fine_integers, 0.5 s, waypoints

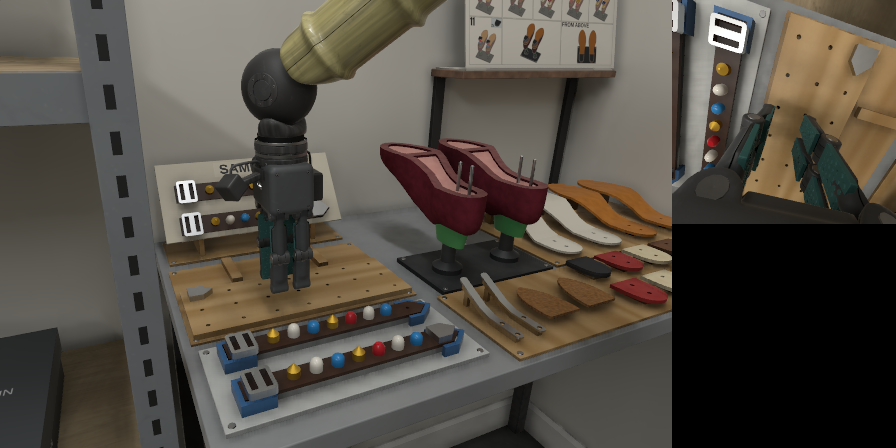R 827 16 50, -1 0 -100, 100 -3 -1, 33. Camera 291 218 325, 83 -43 -35, -45 -89 2
82714,1630,5002,-22547,-21781,130,3347

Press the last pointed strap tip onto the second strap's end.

89279,9914,3579,-22575,-21800,40,3348
